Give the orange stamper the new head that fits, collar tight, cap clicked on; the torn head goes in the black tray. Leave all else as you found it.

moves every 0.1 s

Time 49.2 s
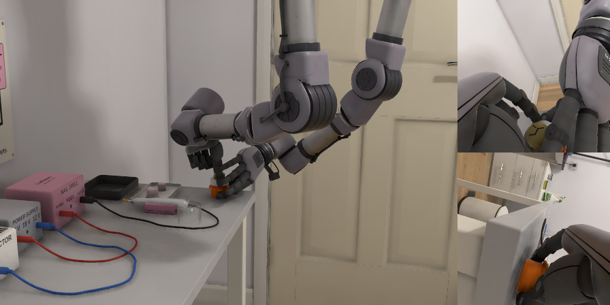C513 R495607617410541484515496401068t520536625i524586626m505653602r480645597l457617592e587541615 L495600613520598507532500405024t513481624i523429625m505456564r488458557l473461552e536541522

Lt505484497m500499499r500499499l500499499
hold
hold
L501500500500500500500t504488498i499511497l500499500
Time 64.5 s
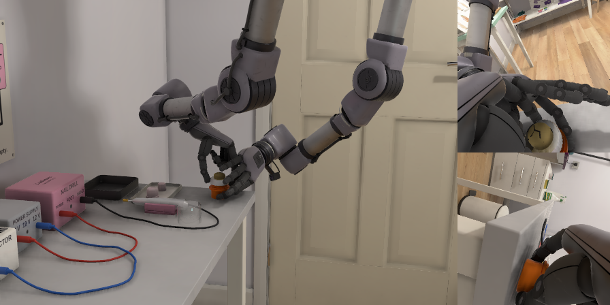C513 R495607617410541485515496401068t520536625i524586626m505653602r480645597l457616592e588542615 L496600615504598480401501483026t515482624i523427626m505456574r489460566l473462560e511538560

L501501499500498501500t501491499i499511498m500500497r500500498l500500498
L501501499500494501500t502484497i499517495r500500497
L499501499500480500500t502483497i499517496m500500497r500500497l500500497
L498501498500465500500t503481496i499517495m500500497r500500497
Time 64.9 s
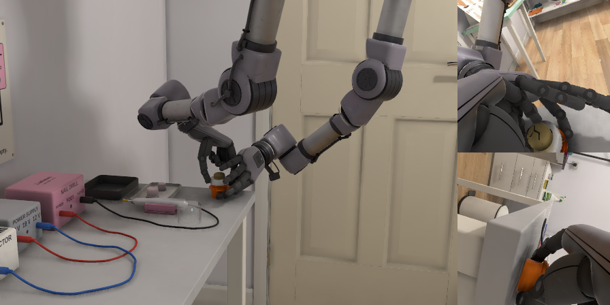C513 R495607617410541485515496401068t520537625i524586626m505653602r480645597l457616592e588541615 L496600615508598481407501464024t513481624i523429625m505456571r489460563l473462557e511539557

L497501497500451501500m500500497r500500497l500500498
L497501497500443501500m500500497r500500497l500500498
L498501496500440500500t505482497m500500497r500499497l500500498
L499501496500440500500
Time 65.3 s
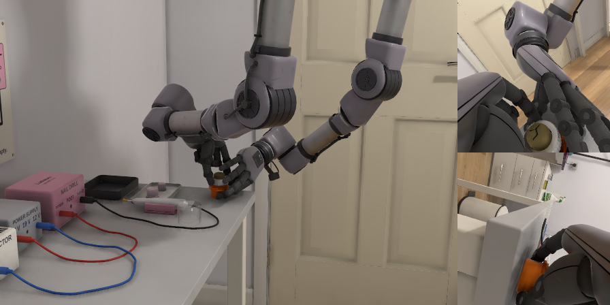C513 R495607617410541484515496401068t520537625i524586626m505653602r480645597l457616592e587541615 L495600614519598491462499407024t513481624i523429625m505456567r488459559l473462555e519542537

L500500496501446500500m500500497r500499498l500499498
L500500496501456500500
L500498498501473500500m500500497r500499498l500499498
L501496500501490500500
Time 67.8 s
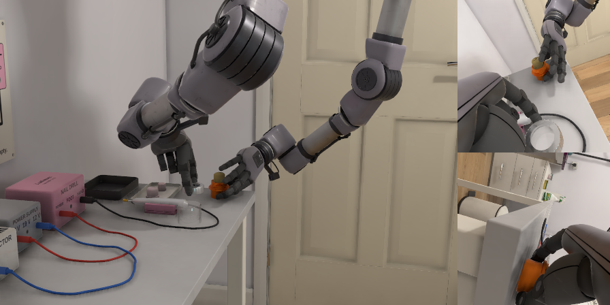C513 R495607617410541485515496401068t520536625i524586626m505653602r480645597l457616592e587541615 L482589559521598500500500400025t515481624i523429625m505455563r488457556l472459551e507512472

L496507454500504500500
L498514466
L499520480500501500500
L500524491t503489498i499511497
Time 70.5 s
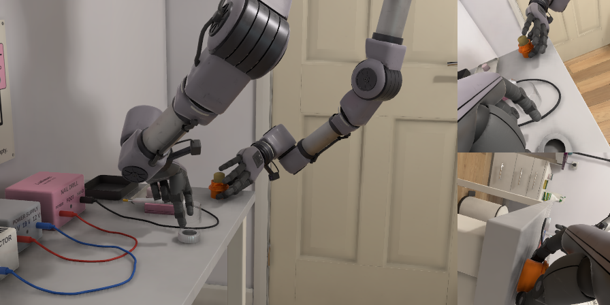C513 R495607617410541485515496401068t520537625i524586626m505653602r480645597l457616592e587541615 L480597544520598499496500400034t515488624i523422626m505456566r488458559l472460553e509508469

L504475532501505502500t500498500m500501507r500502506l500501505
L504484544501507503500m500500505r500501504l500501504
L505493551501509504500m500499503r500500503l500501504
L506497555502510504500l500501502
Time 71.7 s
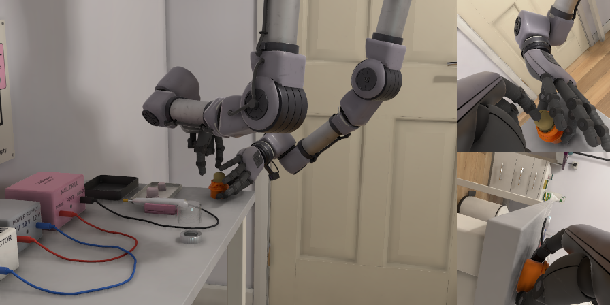C513 R495607617410541485515496401068t520536625i524586626m505653602r480645597l457616592e587541615 L492590607502600500458501409032t515486624i523421626m505457574r489460566l473462559e523542523

L516512524500505502500
L509517512
L503519504
L500514500501500500500
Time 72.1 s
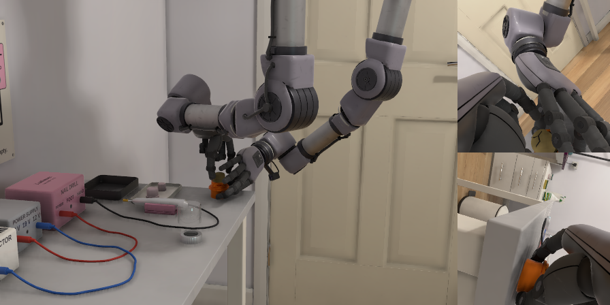C513 R495607617410541485515496401068t520536625i524586626m505653602r480645597l457616592e587541615 L496596614500600499454500411032t515486624i523421626m505457574r489460566l473462559e528543531

hold
hold
hold
L500500500500499500500t500498500i500503500
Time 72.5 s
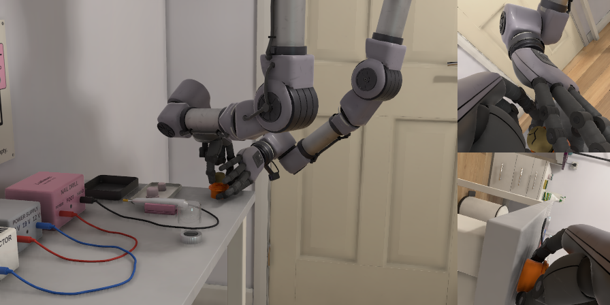C513 R495607617410541485515496401068t520537625i524586626m505653602r480645597l457616592e587541615 L496598614500600500454500411032t515486624i523422626m505457574r489460566l473462559e528543531

L499500501500498500500t500494500i500506500
Lt500491500i499509500
Lt500489500i499510500
Lt500490500i499511500
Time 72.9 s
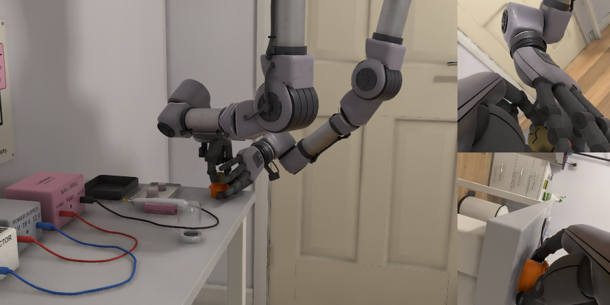C513 R495607617410541485515496401068t520537625i524586626m505653602r480645597l457616592e587541615 L496598614500600500455500410016t515475624i522433626m505457574r489460566l473462559e528543531

Lt500492500i500505500
Lt500501500
L500498500t501497499i500506498m500500499r500500499
L500491501t501492497i499511496m500500497r500500497l500500498
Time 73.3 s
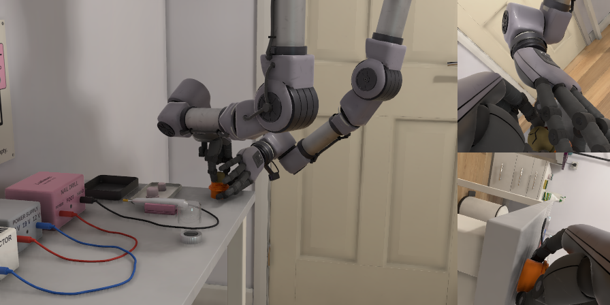C513 R495607617410541485515496401068t520537625i524586626m505653602r480645597l457616592e587541615 L496597614500600500455500410013t515474624i522436625m505457573r489460565l473462559e528543531

L497483501500499500500t501488497i499512496
L486483502500496500500t501488497m500500497r500500497l500500497
L473488503500493500500t502488497i499511497m500500497r500500497
L458494505500489500500m500500497l500500498
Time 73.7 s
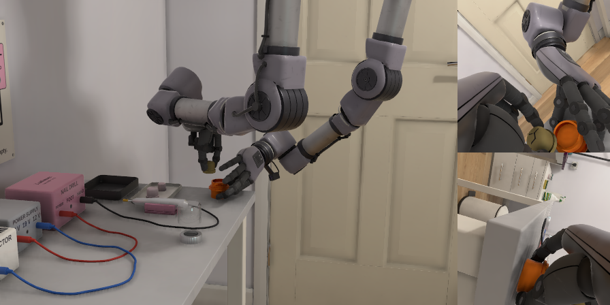C513 R495607617410541485515496401068t520537625i524586626m505653602r480645597l457616592e587541615 L488591615500600500462500407011t514473624i522437625m505457569r489460561l473462556e523543530

L450498506500487500500m500500497r500500497l500500498
L444499506500486500500
L446500506500485500500m500500497r500499497l500499498
L446500506500485501500
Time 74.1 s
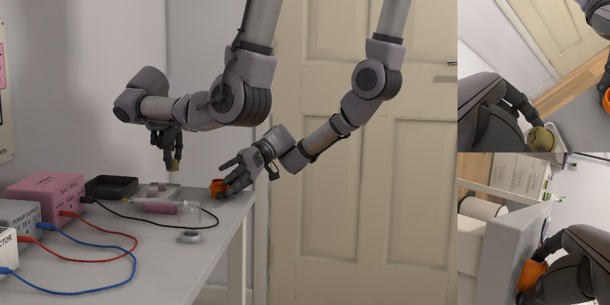C513 R495607617410541485515496401068t520537625i524586626m505653602r480645597l457616592e588541615 L464591618501600500483500401011t514473624i522437625m505456566r488459558l473462553e507541532

L444500506500485501500m500500497r500499498l500499498
L445500507500485501500
L446501507500485501500
L452505506500487501500m500498499r500499499l500499499
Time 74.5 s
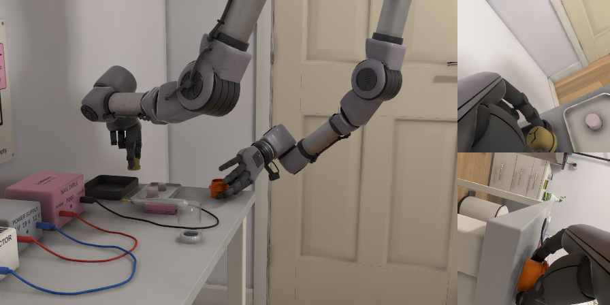C513 R495607617410541485515496401068t520537625i524586626m505653602r480645597l457616592e588541615 L441591620501600500505500400011t514473624i522437625m505456563r488458556l473461552e493536537

L460510504500489501500
L476516502500494501500
L489520501500497501500
L498514501
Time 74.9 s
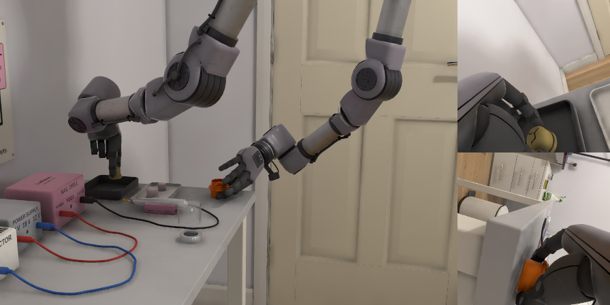C513 R495607617410541485515496401068t520537625i524586626m505653602r480645597l457616592e587541615 L432598621501600500513500401012t514473624i522437625m505455563r488457556l472460551e486533542

hold
L501501500
hold
hold
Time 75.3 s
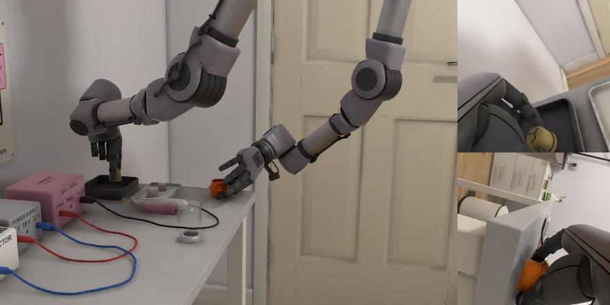C513 R495607617410541485515496401068t520537625i524586626m505653602r480645597l457616592e587541615 L432599621500600500513500401012t514473624i522437625m505455563r488457556l472460551e487533542

hold
L500509500
L500518500
L500518500t504489497
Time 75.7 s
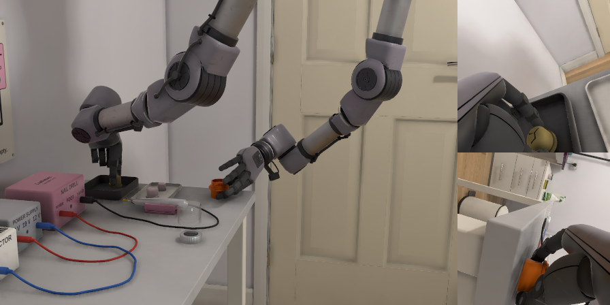C513 R495607617410541485515496401068t520537625i524586626m505653602r480645597l457616592e587541615 L432603621500600500513500401012t514473624i522437625m505455563r488457556l472460551e487533544

L500511500
L500505500
L500502500
hold
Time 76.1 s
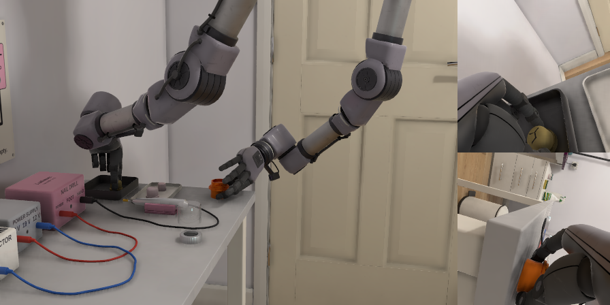C513 R495607617410541485515496401068t520537625i524586626m505653602r480645597l457616592e587541615 L432605621500600500513500401012t516473624i522437625m505455563r488457556l472460551e486533545

hold
L500500500500499500500t501492498i499509497
L500500500500498500500t500497499i500503499
Lt500501500i500499500
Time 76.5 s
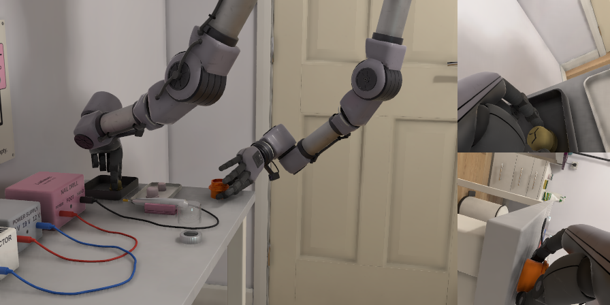C513 R495607617410541485515496401068t520537625i524586626m505653602r480645597l457616592e587541615 L432605621500600500515500401014t515474624i522436625m505455563r488457556l472460551e487533545

hold
Li500499500
L500498500t500501500
L500489500t500503500i500497500
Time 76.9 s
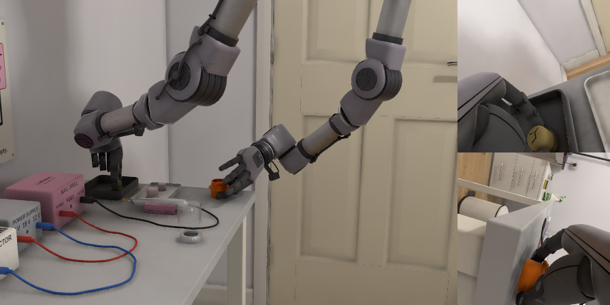C513 R495607617410541485515496401068t520537625i524586626m505653602r480645597l457616592e587541615 L432605621500600500515500401016t515475624i522434626m505455563r488457556l472460551e487533545

L501478499t500508500i501491500m500501503r500501503l500501502
L507473495500502500500t500510500i501489500m500502507r500502506l500501504
L515475491500504500500t500510501i501490500m500502507r500503507l500501504
L527484483500506500500t500506501m500501507r500501506l500501505
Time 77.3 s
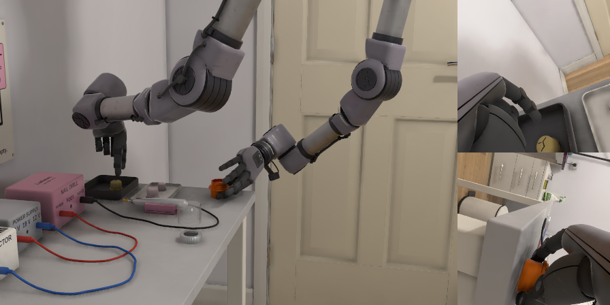C513 R495607617410541485515496401068t520537625i524586626m505653602r480645597l457616592e587541615 L436594619499600500511501401032t515486624i523422626m505457570r489460562l473461555e489535539

L538493476500509499500t499502500r500500504l500501504
L543500474500510499500m500500503l500501503
L540503476500509499500t500499500
L528510483500507499500r500500501l500500501
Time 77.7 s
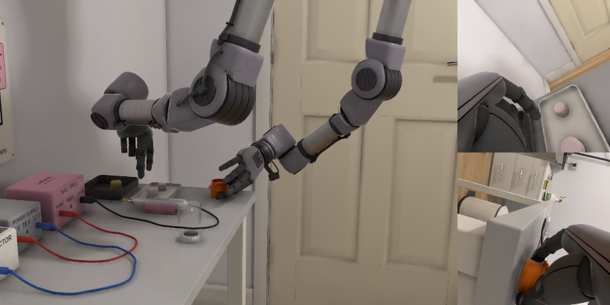C513 R495607617410541485515496401068t520536625i524586626m505653602r480645597l457616592e587541615 L453594608499600500498500400033t515487624i523421626m505457574r489460565l473463559e499538525

L515515490500504499500
L506511497
hold
L500501500
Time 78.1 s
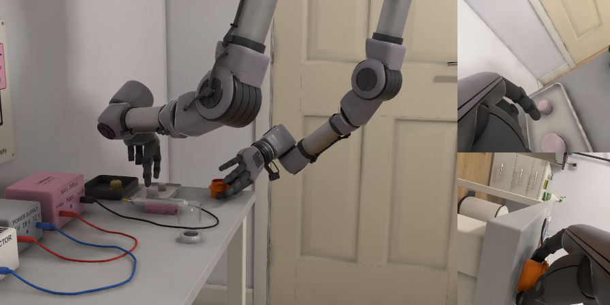C513 R495607617410541485515496401068t520537625i524586626m505653602r480645597l457616592e587541615 L456598607500600500496500400033t515486624i523421626m505457574r489460566l473462559e502538523

hold
L500502500t500498500i500502500
L501508501t500495500i500505500
L501515502t500492500i499508500
L501517501t500490500i499510500
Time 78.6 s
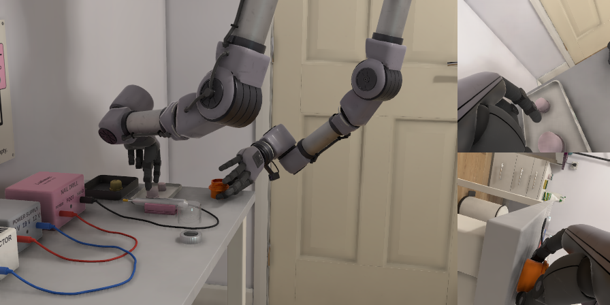C513 R495607617410541485515496401068t520537625i524586626m505653602r480645597l457616592e587541615 L456601607500600500496500400026t515482625i523426626m505457574r489460566l473462559e503539525

L501515501t500489500i499511500
L500509500t500490500i500505500
Lt500496500i500505500
Lt500498499i499505499
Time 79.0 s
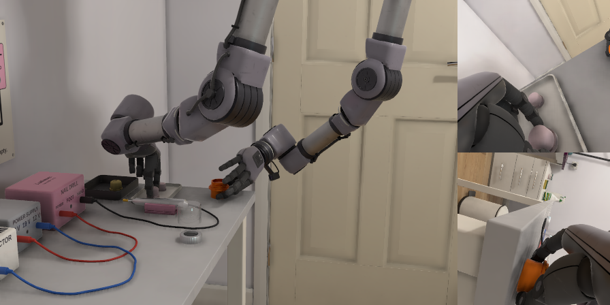C513 R495607617410541485515496401068t520536625i524586626m505653602r480645597l457616592e587541615 L456605608500600500496500400013t515473625i522434626m505457574r489460566l473462559e503539526

Lt501494498i499510497m500500498r500500498l500500498
Lt501488496i499514495m500500497r500500497
L500499500t502486496i499514495m500500497r500500497l500500497
L500490500t502485496m500500497r500500497
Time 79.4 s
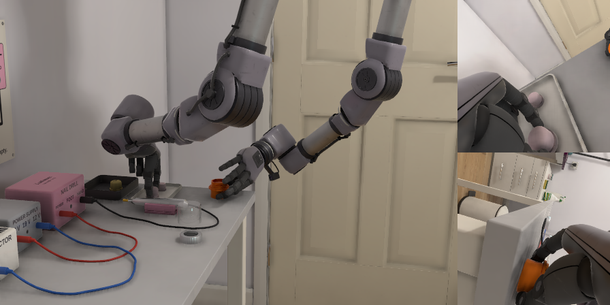C513 R495607617410541485515496401068t520537625i524586626m505653602r480645597l457616592e587541615 L456605607500600500496500400011t514473624i522437625m505457571r489460564l473462558e503539526

L501479500i499514496m500500497r500500497l500500498
L505473501500502500500m500500497r500500497l500500498
L512474502500505500500m500500497r500500497l500500498
L524478504500509500500
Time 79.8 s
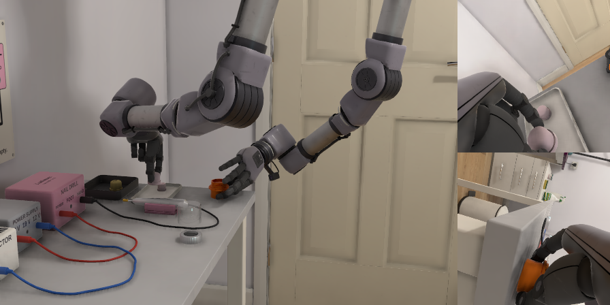C513 R495607617410541485515496401068t520537625i524586626m505653602r480645597l457616592e587541615 L457596608500600500494500400010t513472624i522437626m505457568r489460560l473462555e503539523

L535484506500513500500t504486496m500500497r500499497l500499498
L543492508500516499500
L547497508499518499500
L549500508500519499500i499514495m500499499r500499499l500499498
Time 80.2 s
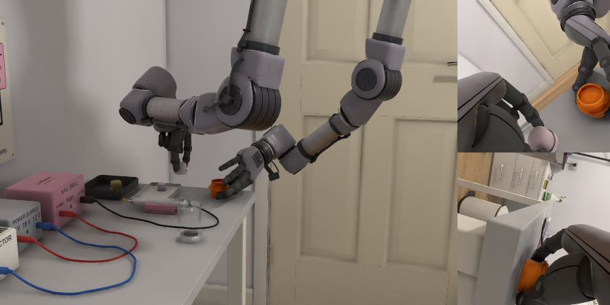C513 R495607617410541485515496401068t520537625i524586626m505653602r480645597l457616592e587541615 L473591610499600500474500403010t514472624i522437626m505457564r488459557l473461553e512541525

L548501508500519499500
L541502507500516500500
L534503506500513500500
L522508503500508499500
